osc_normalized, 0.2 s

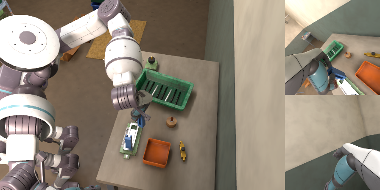R 404 -606 328, 85 5 -53, 27 -90 35, 119, tips 21 -14 152, 30 130 154, 6 130 155. L 573 -205 200, -15 4 -99, -65 -75 6, 6, tips 25 -41 134, 27 -79 136, 9 -56 79. Base. Camera 488 -842 1122, 10 62 -78, 99 -15 0

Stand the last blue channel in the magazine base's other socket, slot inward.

[0.000, 0.000, 0.000, 0.000, 0.000, 0.000, -1.00, 0.000, 0.000, 0.000, 0.000, 0.000, 0.000, 0.000, 0.000, 0.000, -0.063, 0.095, -0.033, 0.042, 0.013, 0.214, 1.00, 0.000, 0.000, 0.000, 0.000, 0.000, 0.000, 0.000, 0.000, 0.000, 0.000, 0.000, 0.000]
